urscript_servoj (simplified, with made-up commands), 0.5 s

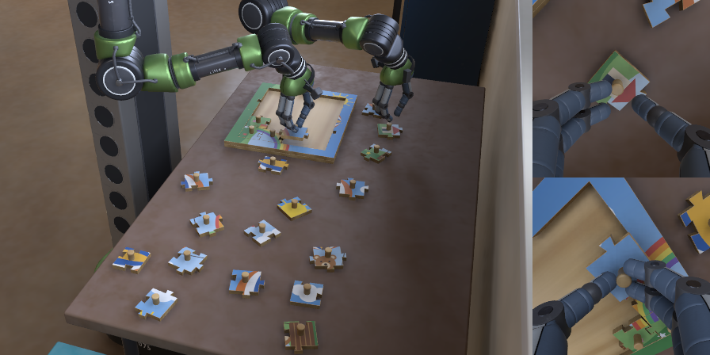R joints -34 -10 113 22 -71 145, 369 21 65, 0 -1 -100, -37 -93 1, 6, tips 0 -13 145, 12 11 146, -12 11 147. L joints -11 11 89 -38 -85 -111, 560 195 58, 0 0 -100, 51 86 0, 18, tips 0 18 146, 12 -17 147, -12 -17 147. Torso joints 660. Base. Camera 928 -1207 852, -38 72 -58, 89 46 0
right: servoj([-0.5955, -0.1667, 1.9742, 0.3872, -1.2337, 2.5225])
right: rq_move(243)
right: set_thumb([0.000, -0.013, 0.145])
right: set_index([0.012, 0.011, 0.146])
right: set_middle([-0.012, 0.011, 0.147])
left: servoj([-0.1944, 0.1837, 1.5611, -0.6554, -1.4850, -1.9434])
left: rq_move(218)
left: set_thumb([0.000, 0.018, 0.146])
left: set_index([0.012, -0.017, 0.147])
left: set_middle([-0.012, -0.017, 0.147])
set_torso([0.660])
set_base([0.000, 0.000, 0.0000])

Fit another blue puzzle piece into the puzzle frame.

right: servoj([-0.6039, -0.1770, 1.9496, 0.3848, -1.1866, 2.5307])
right: rq_move(248)
right: set_thumb([0.000, -0.012, 0.146])
right: set_index([0.012, 0.010, 0.147])
right: set_middle([-0.012, 0.009, 0.147])
left: servoj([-0.1959, 0.1838, 1.5616, -0.6556, -1.4856, -1.9429])
left: set_middle([-0.012, -0.018, 0.147])
set_base([0.000, 0.000, 0.0001])
